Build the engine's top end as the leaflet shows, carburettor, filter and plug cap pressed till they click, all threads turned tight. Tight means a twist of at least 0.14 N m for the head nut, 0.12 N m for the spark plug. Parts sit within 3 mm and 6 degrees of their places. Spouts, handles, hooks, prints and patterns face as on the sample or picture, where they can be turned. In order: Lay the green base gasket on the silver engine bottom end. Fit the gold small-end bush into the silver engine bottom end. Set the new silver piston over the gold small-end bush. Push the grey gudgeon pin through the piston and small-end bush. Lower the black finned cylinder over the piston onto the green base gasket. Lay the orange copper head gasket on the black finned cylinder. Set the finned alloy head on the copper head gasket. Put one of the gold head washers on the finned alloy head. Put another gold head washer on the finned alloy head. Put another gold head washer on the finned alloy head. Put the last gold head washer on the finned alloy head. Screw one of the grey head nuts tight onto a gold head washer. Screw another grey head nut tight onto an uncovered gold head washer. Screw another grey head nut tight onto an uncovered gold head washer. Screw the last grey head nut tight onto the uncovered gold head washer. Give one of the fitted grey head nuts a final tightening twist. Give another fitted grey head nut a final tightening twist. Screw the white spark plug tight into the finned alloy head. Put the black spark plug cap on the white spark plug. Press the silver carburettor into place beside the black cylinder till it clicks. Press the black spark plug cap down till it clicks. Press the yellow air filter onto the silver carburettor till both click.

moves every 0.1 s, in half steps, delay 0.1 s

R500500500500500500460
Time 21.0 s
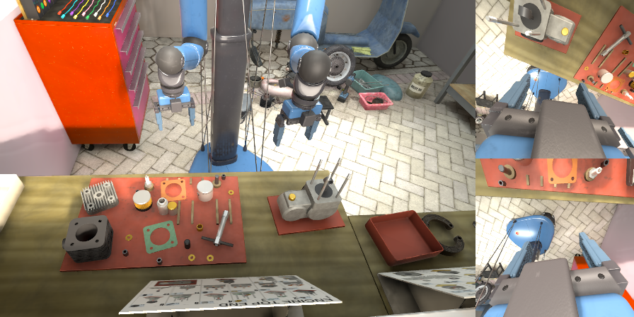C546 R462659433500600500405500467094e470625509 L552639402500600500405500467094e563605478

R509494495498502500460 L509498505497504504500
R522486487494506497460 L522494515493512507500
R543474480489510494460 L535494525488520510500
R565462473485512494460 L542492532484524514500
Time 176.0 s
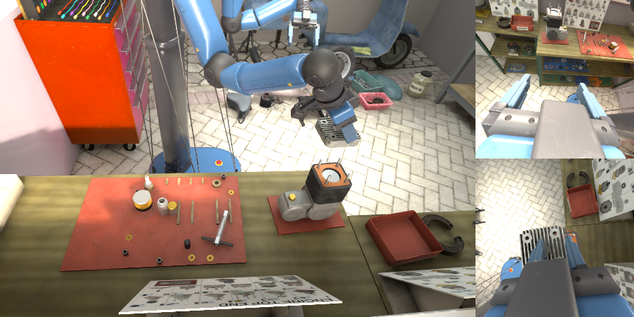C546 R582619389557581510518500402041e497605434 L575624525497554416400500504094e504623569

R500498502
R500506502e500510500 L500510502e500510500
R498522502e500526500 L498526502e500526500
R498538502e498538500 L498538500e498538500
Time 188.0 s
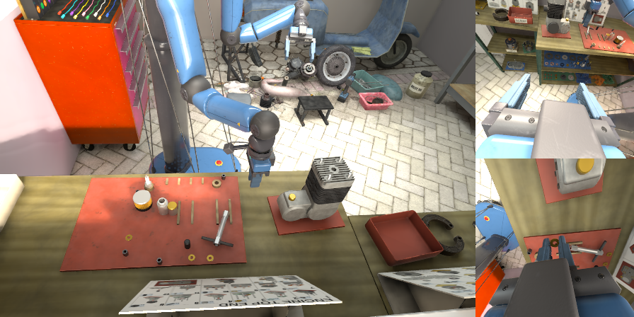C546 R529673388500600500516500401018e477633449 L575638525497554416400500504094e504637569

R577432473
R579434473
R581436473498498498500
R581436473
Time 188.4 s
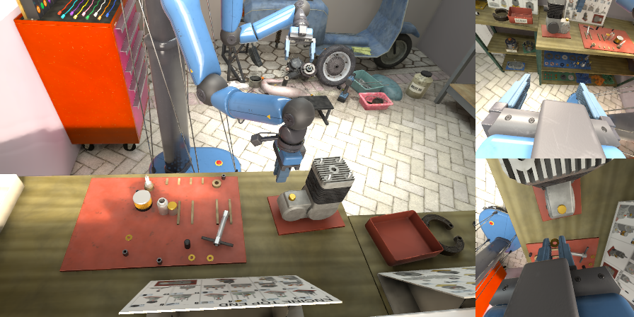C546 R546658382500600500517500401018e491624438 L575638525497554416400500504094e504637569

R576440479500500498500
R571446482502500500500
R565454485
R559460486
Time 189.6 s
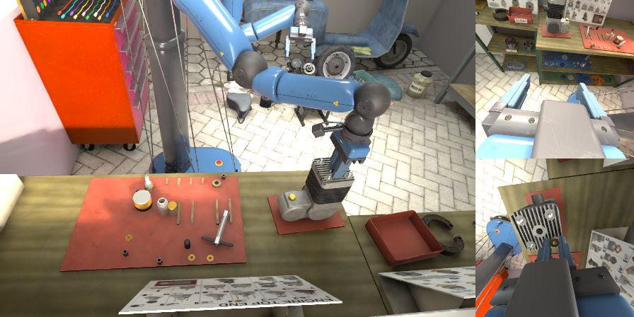C546 R577642375500600500517500402018e517598424 L575638525497554416400500504094e504637569

hold
hold
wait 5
R492504497
R486508496
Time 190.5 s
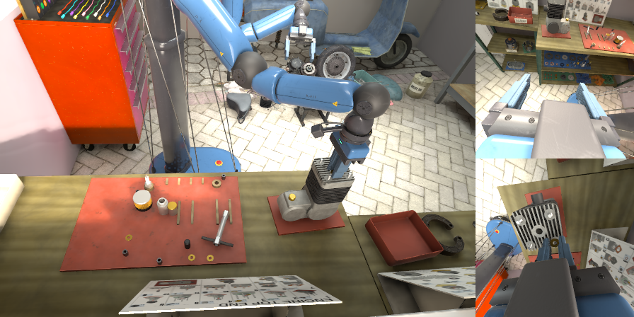C546 R577642375500600500517500401018e516598424 L575638525497554416400500504094e504637569

R488512496
R494512499
R498512502
R500514502
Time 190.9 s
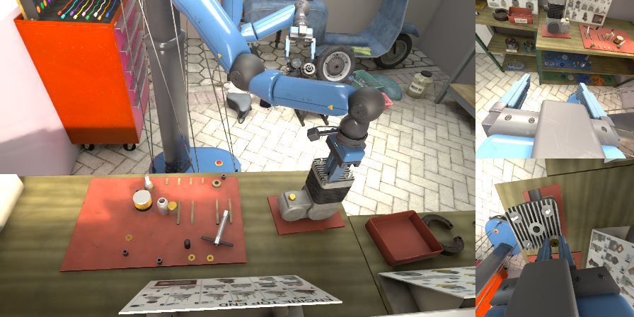C546 R575644374500600500517500401018e515600424 L575638525497554416400500504094e504637569

R500516500
R500514500
R500508500
hold
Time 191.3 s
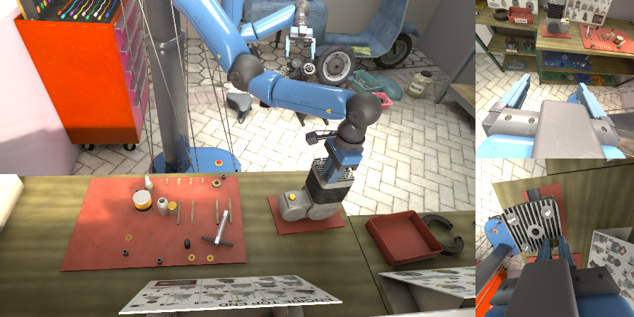C546 R575647374500600500517500401018e514601424 L575638525497554416400500504094e504637569

hold
hold
R500502500500500500510
R500502500500500500509
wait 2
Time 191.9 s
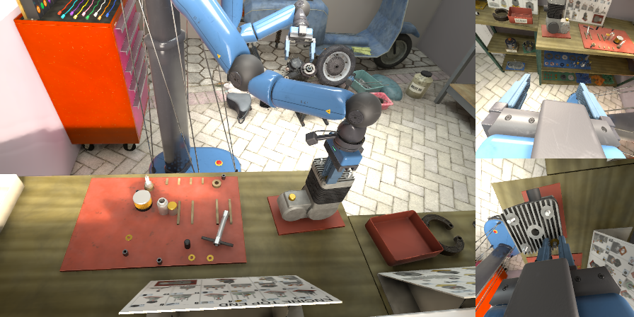C546 R575647374500600500517500401022e514600424 L575638525497554416400500504094e504637569

hold
hold
hold
hold
R500484500
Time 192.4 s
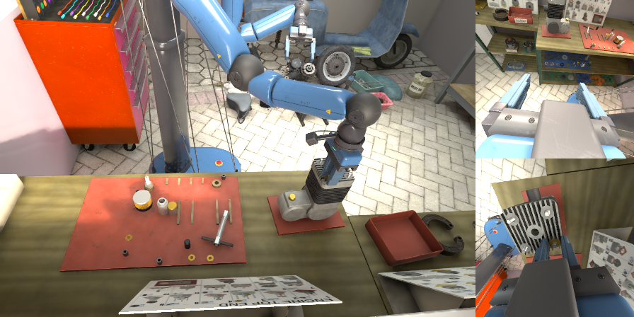C546 R575647374500600500517500401027e514600424 L575638525497554416400500504094e504637569

R494470499
R470472496500506500500
R438490493500514500503
R417510488500520500500
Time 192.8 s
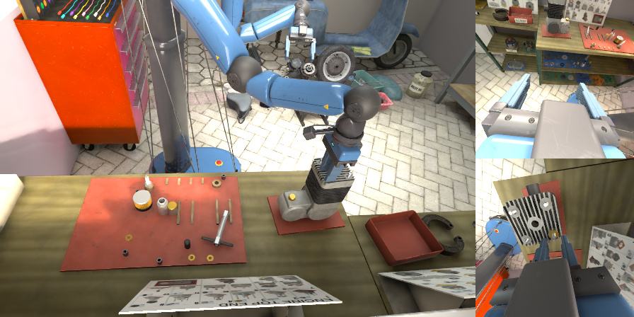C546 R571643373500600500514500401027e513602424 L576639525497554416400500504094e504637569

R407528486500522500500
R405538486500524500500
R405540486500526500500
R407540486500526500500
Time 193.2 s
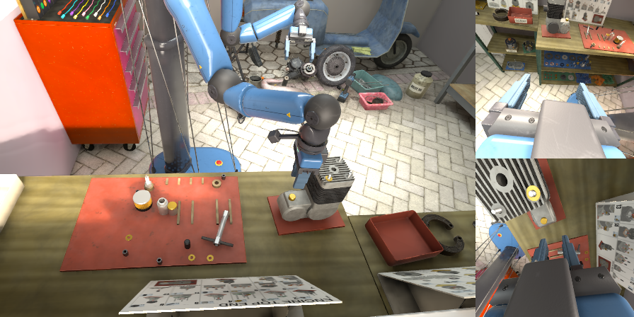C546 R550649370501600500496500400030e500613426 L575638525497554416400500504094e504637569

R409542485500526502500
R410544481500528502500
R410546479500530500500
R413548475500530500500
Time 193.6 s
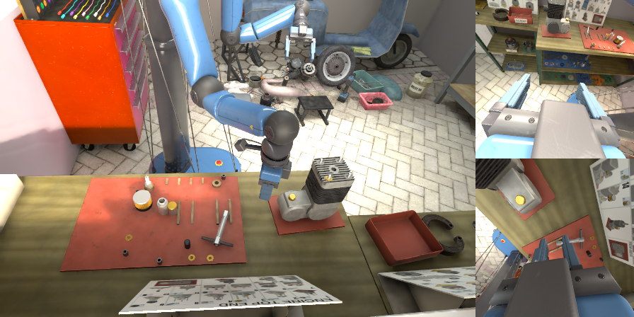C546 R530659366500600500475500403030e488622429 L575638525497554416400500504094e504637569

R416548470500530500500
R418548464500532500500
R419550460500532502500
R424548455500532502500
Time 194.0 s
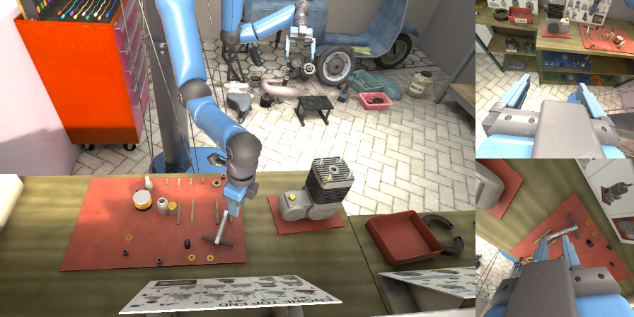C546 R511670359501600500452500412030e478625430 L575638525497554416400500504094e504637569

R426546451500530500500
R431542447500528500500
R435540446500526500500
R442534451498524500500
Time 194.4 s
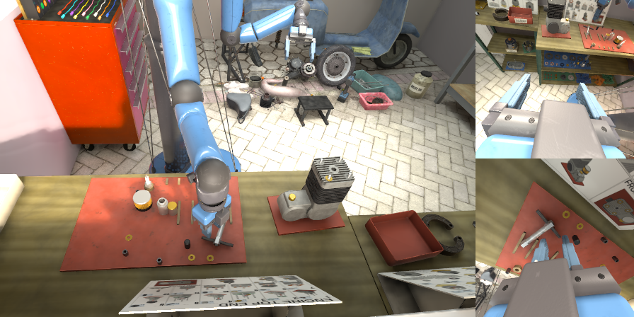C546 R495680348500600501433501425030e473624425 L575638525497554416400500504094e504637569

R451530459498520502500
R462524466500514502500
R471518476500512500500
R484518488
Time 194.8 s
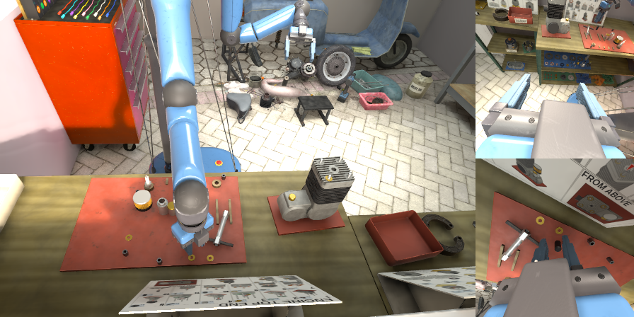C546 R485687339500600501424500435030e469619417 L575638525497554416400500504094e504637569

R493518495
hold
hold
hold
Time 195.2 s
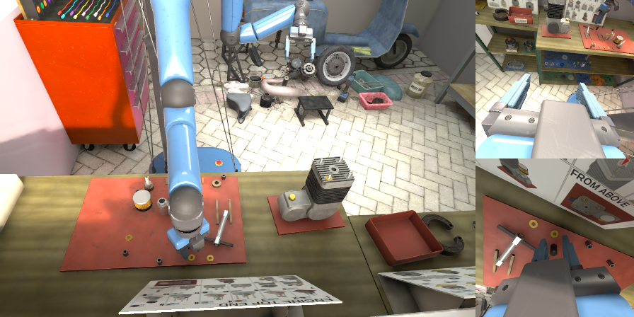C546 R483690337500600500422500437030e469617415 L575638525497554416400500504094e504637569

hold
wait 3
R502516500
R502534500
R500534500
